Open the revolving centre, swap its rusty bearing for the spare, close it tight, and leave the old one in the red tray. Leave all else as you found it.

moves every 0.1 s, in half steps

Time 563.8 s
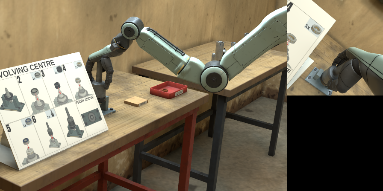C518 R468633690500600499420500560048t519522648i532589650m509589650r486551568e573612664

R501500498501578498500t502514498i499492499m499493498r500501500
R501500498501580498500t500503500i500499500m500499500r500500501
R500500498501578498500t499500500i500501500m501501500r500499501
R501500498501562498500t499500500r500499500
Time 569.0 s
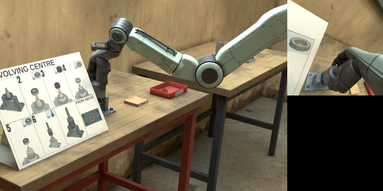C518 R467634690500600500452500588048t518522648i532588650m508589650r487552567e566607658

R502498500500510498500
R502498500500526498500
R501498498500534500500
R501498498500534500500
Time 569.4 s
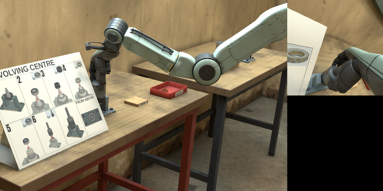C518 R467634690500600500469500595048t518522648i531588650m508589650r487552567e564604657

R502498500500526498500
hold
R504498499t510523496
R504498499500504500500
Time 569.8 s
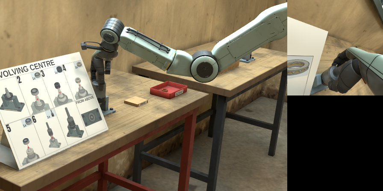C518 R467634690500600500476500597048t517522648i531588650m508590650r487552567e561601657

hold
hold
Rt505511499i499494499m499494499
R504498499500506500500t500499500i499500500m500499500
R504498499500498500500i500501500m500501500
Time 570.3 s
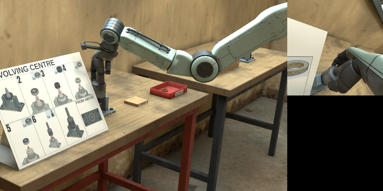C518 R467633690500600500477500597049t516521648i532588650m508590650r487552567e561601656

R501498498500482498500
R501500498500460498500t500499500i500501500m500501500
R502500500500438500500m500501500
R502502500500424500500t500495500i500505500m500505500r500499501
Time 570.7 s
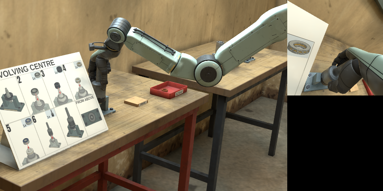C518 R468633690501600500450500587053t517519648i532591650m508592650r487552567e566607658

R500500500498420500500t502495500i499507499m500507499r500498506
R500500500498422500500t503504500i499499499m500496499r500496513
R500502500498424500500i499500500m500495500
R500500500499426502500i500500501m500495500
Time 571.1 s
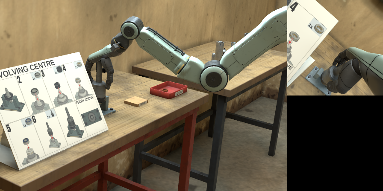C518 R468633690501600501410501543054t519520648i531593649m508592650r487548578e573612665

R500500502499442502500t501505500m500501500
R500500502498462500500t500507500i500496500m500496499r500501499
R500500502498492500500t500515498i499490499m500492498r500500497
R500500500498520500500t501523495i499487498m500488497r500500496
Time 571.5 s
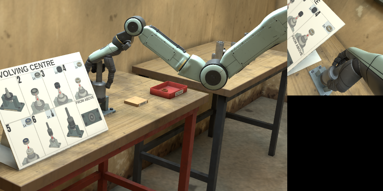C518 R468633690500600500401500516050t521522649i531591650m508591650r487549579e574612669

R500500500500532500500r500500496
R500500500500534500500t503524495i499490498m499487497r500500496
R500500502500536500500t506524495m499486497r500500497
R501500504500536500500t509524496r500500497
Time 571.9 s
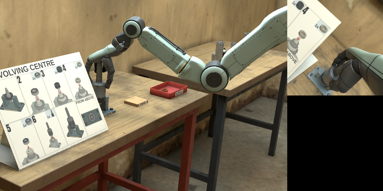C518 R468633689500600500408500539048t514523648i532589649m509592650r487548574e574612666

R501500504502536500500t511524496r500501497
R500500502502536500500t513524495r500501497
R500500498500524500500
Rt515524495m499488497r500501497
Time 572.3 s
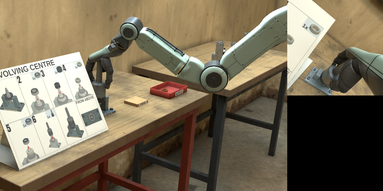C518 R468633690500600500419500558047t512524648i532589650m509590650r487549570e572612663

hold
R500500498500504500500t517524495i497490499r500501498
Rt518524495r500502499
Rt519527494i496488498m499487496
R500500498500510500500t519530492i496487497m498485495
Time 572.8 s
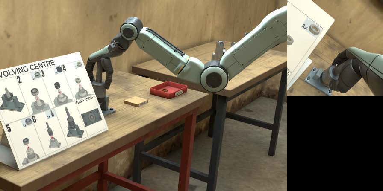C518 R468633690500600500419500559047t513524648i532590650m509590650r486552567e572612663

R500500498500516500500t519531492i496486497
R497500497500522500500m499486496
R497500495500528500500t519530492
R497500495500530500500m500488497
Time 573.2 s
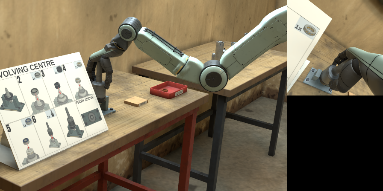C518 R468633691500600500427500569045t514524648i531590650m507587649r486552567e571611662

R494500493500528500500
R494500493500524500500
R492498492500520500500
hold
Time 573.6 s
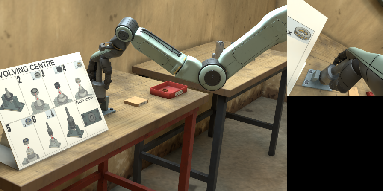C518 R469633691501600500438500578044t514525648i531590650m507585649r487552567e569609660

hold
R492498492t514525495i497487498m500493498
Rt507509499i499495499m500497499
R492500492500502500500t500499500i500501500m500501500
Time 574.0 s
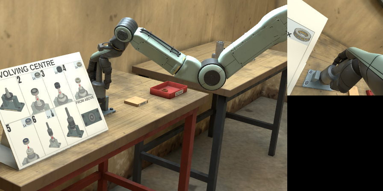C518 R469633691501600500439500580045t511524648i531591650m507586649r486552567e569609660

hold
Rt502499500i500501500
Ri500501500m501500500
R497498495500502500500t502498500i500503500m500501500
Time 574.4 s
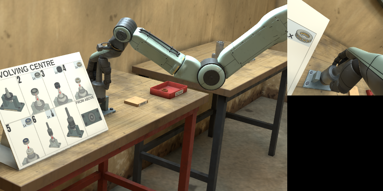C518 R468633690501600500440500580050t511522648i531592650m507589649r487552567e569609660

R497496495t504493500i500506500m501506500r500499503
R497484497500492500500t507489501i500509500m501510500r500499506
R500470498500480500500t506489501i500510500m502514500r500499506
R500458502500472500500t504490501i500511500m501513500r500499507
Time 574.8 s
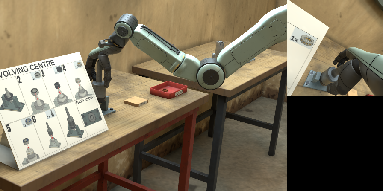C518 R468629690501600501433500574072t518511649i531603650m508602650r487551573e568608660

R500450502498466500500t502491500i500511500m501510500r500499505
R500448500498464500500t501492500i500509500m500507500r500498505
R502448500500466502500i500504500
R502450500504468507500i499500500r500499502
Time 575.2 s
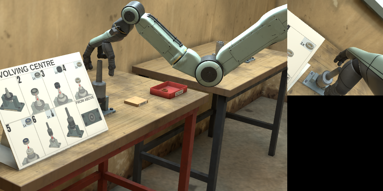C518 R468617690499600501416498554091t519502649i531613650m508610650r487549579e568607664

R502450500505468513500i500498500
R504450501506470515500
R506450501506470517500
R506452499507472519500
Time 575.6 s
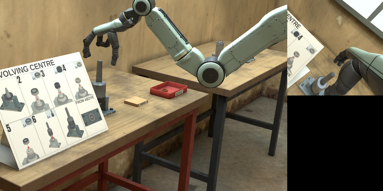C518 R468608690488599505407487535090t519501649i531611650m508610650r487548580e570609667

R506452499507476521500
R510458498507482527500
R514462499507490531500
R518466498508496533500
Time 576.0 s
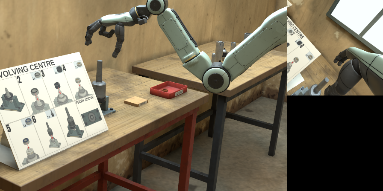C518 R469598690467594508408466521090t519501649i531611650m508610650r487548580e576614668

R518470496506500534500
R517474494506500535500
R515474494506500535500
R516476496505500530500
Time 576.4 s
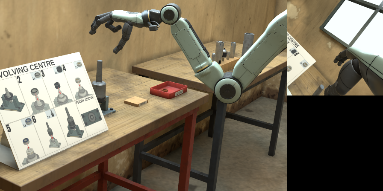C518 R472590689444582513420443517090t519501649i531611650m508611650r487548580e587622666

R512480499506500525500
R506490501
hold
hold
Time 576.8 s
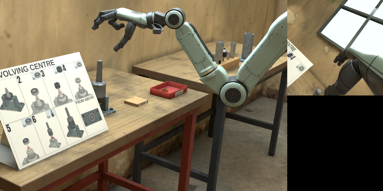C518 R473587689435575515427434516090t519501649i531611650m508611650r487548580e592625665

hold
hold
R500500500500500502500
hold
hold
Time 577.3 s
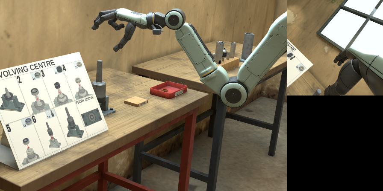C518 R473587689435574515427433516090t519501649i531611650m508611650r487548580e593625665

hold
hold
hold
hold
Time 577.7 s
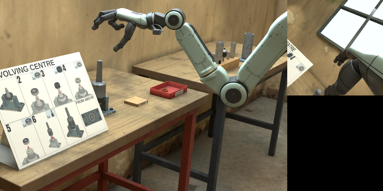C518 R473587689435574515427433516090t519501649i531611650m508611650r487548580e593625665

hold
hold
hold
